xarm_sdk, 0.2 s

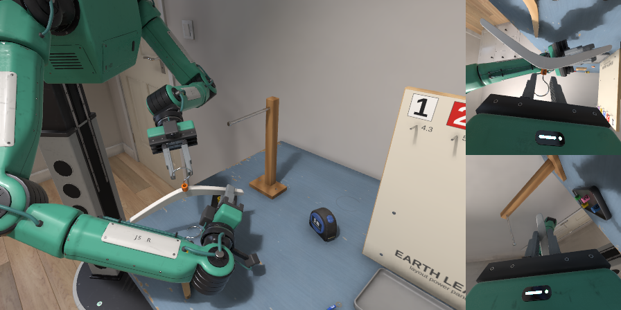R 479 -299 123, 1 100 8, -51 7 -86, 17. L 378 -321 199, 36 -78 -52, 92 38 6, 28. Camera 573 -857 554, -12 86 -50, 99 11 -4
right.set_servo_cartesian([478.9, -298.5, 123.4, -85.0, 30.3, 1.9])
right.set_gripper_position(134)
left.set_servo_cartesian([378.1, -321.1, 198.8, 173.2, 58.7, 106.6])
left.set_gripper_position(219)

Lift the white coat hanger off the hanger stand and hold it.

right.set_servo_cartesian([478.9, -298.6, 123.5, -85.0, 30.4, 1.9])
right.set_gripper_position(3)
left.set_servo_cartesian([385.1, -336.0, 187.7, 173.3, 58.8, 106.6])
